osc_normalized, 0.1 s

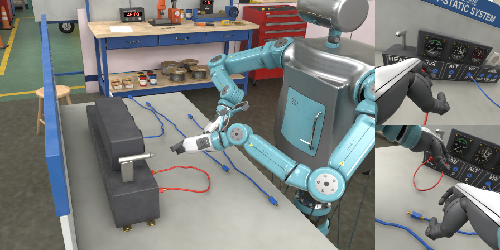R 393 -108 57, -7 39 -92, 100 4 -6, 24, tips 17 20 107, 17 74 107, 6 44 74. L 542 -84 116, 15 -81 -57, -98 -18 0, 24, tips 17 -20 106, 16 -74 107, 6 -43 75. Base. Camera 905 888 710, -33 -84 -44, -93 35 2

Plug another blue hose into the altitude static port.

[-0.009, 0.024, -0.058, 0.000, -0.028, 0.058, 0.48, 0.000, 0.000, 0.000, 0.000, 0.000, 0.000, 0.000, 0.000, 0.000, 0.000, 0.000, 0.000, 0.000, 0.000, 0.000, 0.50, 0.000, 0.000, 0.000, 0.000, 0.000, 0.000, 0.000, 0.000, 0.000, 0.000, 0.000, 0.000]
